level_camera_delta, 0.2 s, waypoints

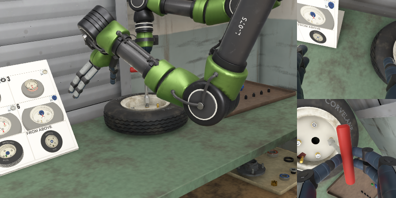R -25 314 1426, -2 91 42, -5 -42 91, 13, tips 0 -14 144, 12 16 146, -12 16 146. L -172 301 1163, -39 85 36, 68 0 74, 126, tips 0 76 146, 12 -74 146, -12 -74 146. Base. Camera 505, -1 29 96, 100 4 0

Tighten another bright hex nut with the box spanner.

R502471451498559500488t500523488i500481492m500481492 L500500500t500500500i500500500m500501500 B500500500
